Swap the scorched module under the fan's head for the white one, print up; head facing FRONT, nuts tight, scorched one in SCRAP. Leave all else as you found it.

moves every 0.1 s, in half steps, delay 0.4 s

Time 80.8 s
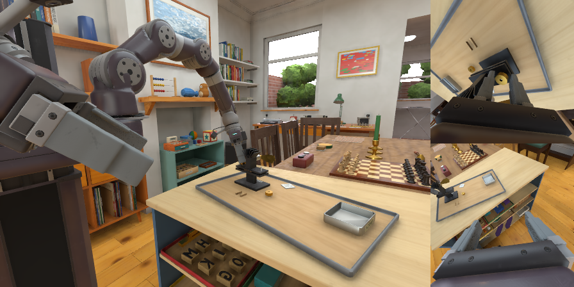C510 R479512306573562530535503407094e408414299 L526557458523593470518526595033e483453438

L499498498
hold
L498498499500500500497
L498498499500500500496
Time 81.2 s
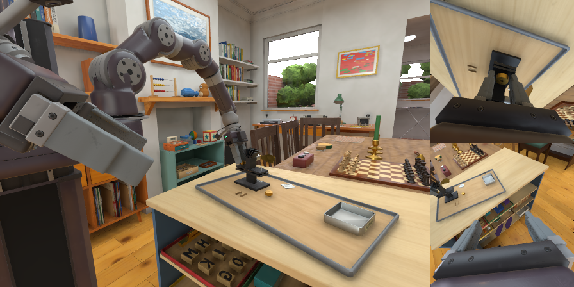C510 R479512306573562530535503407094e408414299 L526557458523593470577502563033e482454438

L500498500500500500497
hold
L498498499500500500497
hold
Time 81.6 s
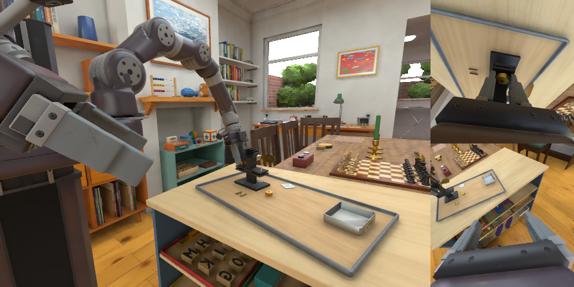C510 R479512306573562530535503407094e408414299 L525557458523593470580500560029e482454437

L498498499500500500497
hold
L498498499499492502500
L498498499489458514496
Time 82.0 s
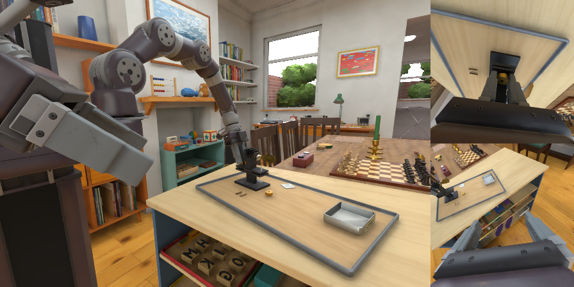C510 R479512306573562530535503407094e408414299 L526557458523593470580500560025e482454437

L499498498481420526508
L497498497476402532500
L497496497473398535508
L499496498472398533508
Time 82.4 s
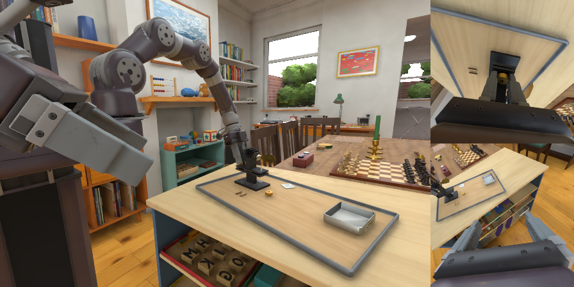C510 R479512306573562530535503407094e408414299 L526557458523593471576502565025e482454437

L499498498474398533500
L499498498475396534508
L499498498475396534500
L499498498474398533500
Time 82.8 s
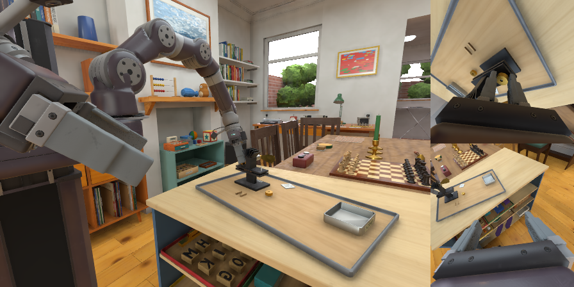C510 R479512306573562530535503407094e408414299 L526556458523593470513528595026e483453438

L499498498476398532500
L498498499477396534500
L498498499477398534500
L498498499474398533500
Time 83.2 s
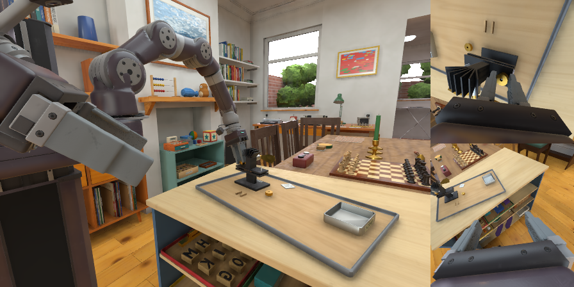C510 R479512306573562530535503407094e408414299 L526556458523593470438537569027e483452439

L498500499474398533500
L498500499475396534500
L498500499475398534500
L498498499475398534500
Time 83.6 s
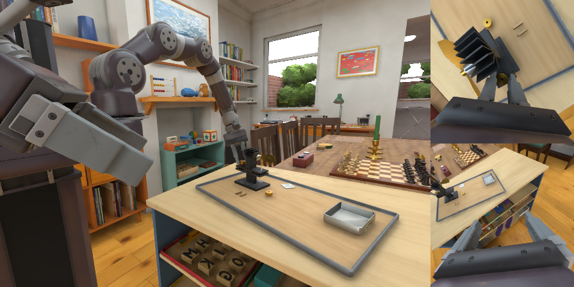C510 R479512306573562530535503407094e408414299 L526556458523593471403524499026e484451439

L499498498477398534500
L499498498476398532500
L499496498474396533500
L499498498474398533500
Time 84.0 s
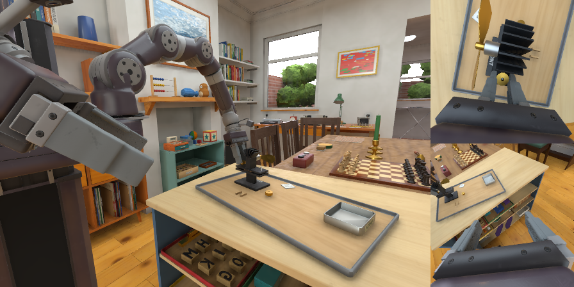C510 R479512306573562530535503407094e408414299 L526557458523593470429495430026e484451440

L498498499477402534500
L498498499481422526500
L499498498487446518500
L499498498493466510500
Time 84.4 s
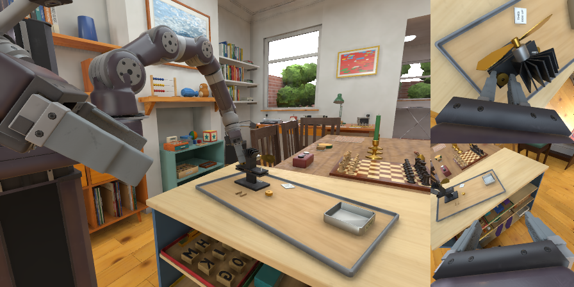C510 R478511306573562530535503407094e408414299 L526556458523593470500469405027e484451440

L499498498497482505510
L499498498499492502507
hold
hold
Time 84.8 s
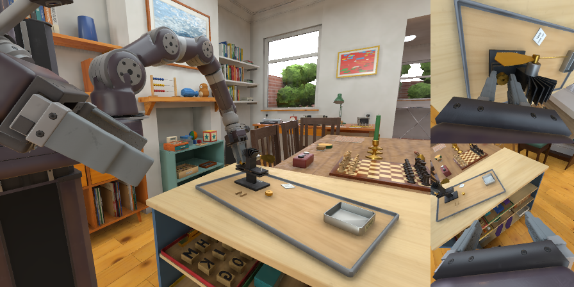C510 R479512306573562530535503407094e408414299 L526556458523593470552462423026e485450440

hold
hold
L498498501511542486500
L498498501519582474500
L498498499524596468500
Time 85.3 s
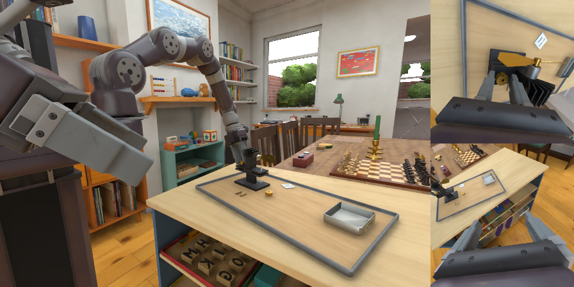C510 R479512306573562530535503407094e408414299 L526556458523593470556462427033e485450440

L498498499524596468500
L498498499524600468500
L498498501524600468500
L499498498524598468500
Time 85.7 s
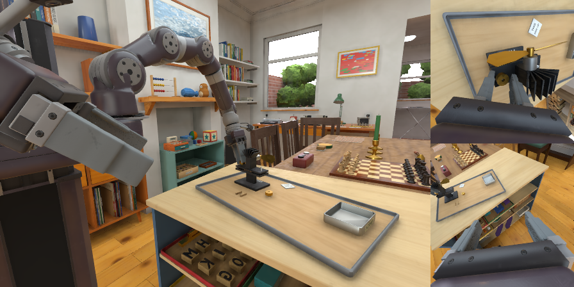C510 R479512306573562530535503407094e408414299 L526557458523593470520466408033e485451440

L499498498523598466500
L499498498522598469500
L498498501524598468500
L498498499524598468500
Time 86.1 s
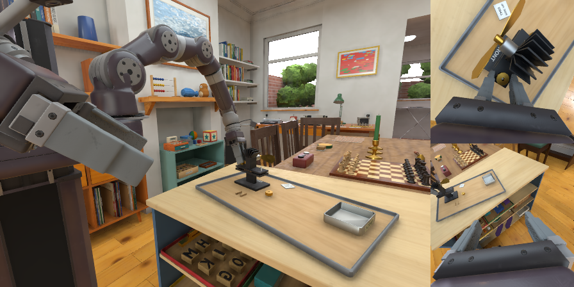C510 R479512306573562530535503407094e408414299 L525557458523593470446487417033e484451440

L498496499524600468500
L499498498524598468500
L499498498524598468500
L498498499522596469500
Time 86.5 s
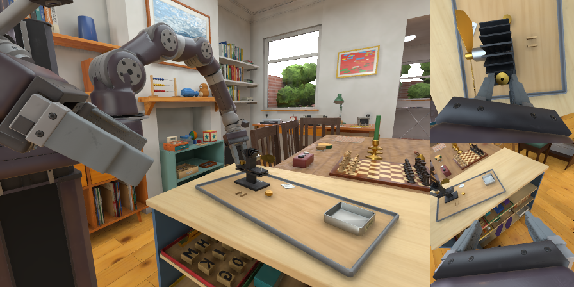C510 R479512306573562530535503407094e408414299 L526557458523593470405515474033e484452439

L498498499524600468500
L500498500524598468500
L500498500524596468500
L498498499524598468500
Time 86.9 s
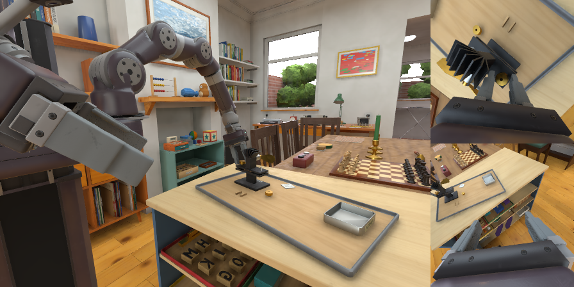C510 R479512306573562530535503407094e408414299 L526557458523593470418535546033e483452439

L498498499524600468500
L499498498524598468500
L499498498524596468500
L498498499524598468500
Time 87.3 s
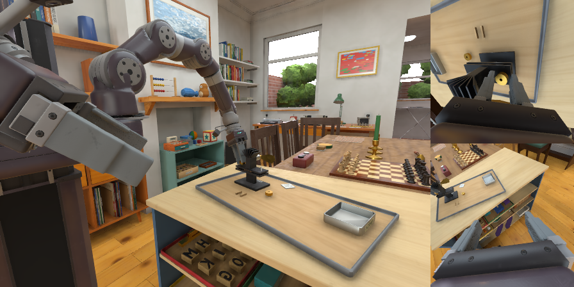C510 R479512306573562530535503407094e408414299 L526557458523593470480534592033e483453438

L498498499523592470500
L498498499515558481500
L499498498506522492500
hold
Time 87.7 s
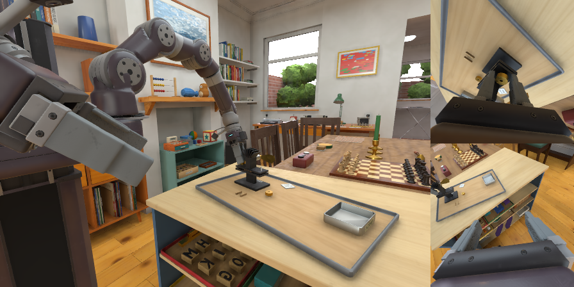C510 R479512306573562530535503407094e408414299 L526557458523593470553514584033e482454438

L500496500500500500497
L498496501500498500496
L498498499500498500497
hold
